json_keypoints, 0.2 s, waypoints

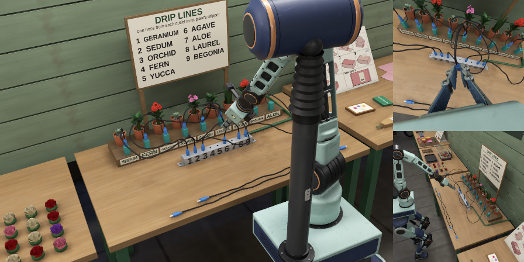R 522 40 203, 67 6 -74, 40 -87 29, 12. Base. Camera -688 583 984, 81 -28 -52, -37 -93 -8
{"arm": {"points": [442.2, 32.5, 292.4, 515.5, 53.7, 198.4, 528.6, 25.7, 207.9]}, "base": [0.0, 0.0, 0.000]}

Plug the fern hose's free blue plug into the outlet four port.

{"arm": {"points": [466.4, 36.9, 283.6, 545.2, 62.0, 196.2, 553.1, 44.1, 200.4]}}
